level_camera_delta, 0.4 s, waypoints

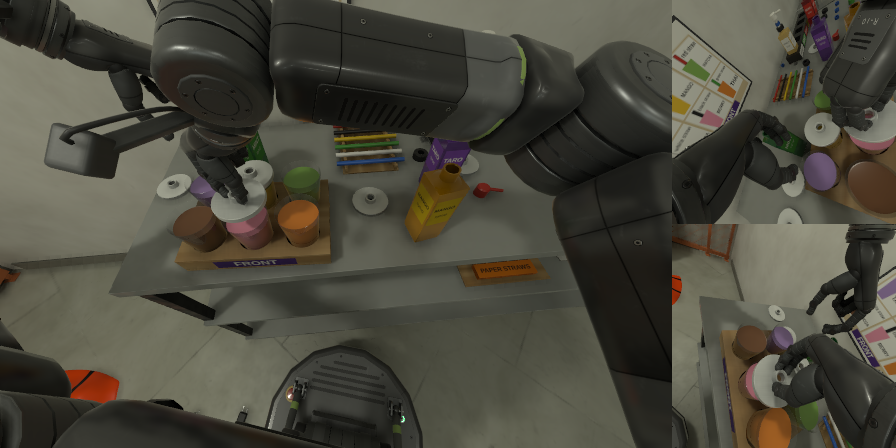R -165 253 232, 1 100 0, -76 1 65, 16, tips 15 30 124, 24 60 125, 6 62 125, -10 42 56, -22 41 51. L -258 208 338, 0 100 0, -77 0 -64, 37, tips 15 -20 124, 24 -73 125, 7 -73 125, -10 -40 66, -22 -39 59. Base. Head 10 45. Camera 427, -3 83 56, 100 3 0

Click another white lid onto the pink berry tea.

R494522500500500501485t502517495i498491497m500492497r500500500l500500500 L500500500499501500501t500500500i500499500m500499500r500500500l500500500 B500500500 E500500
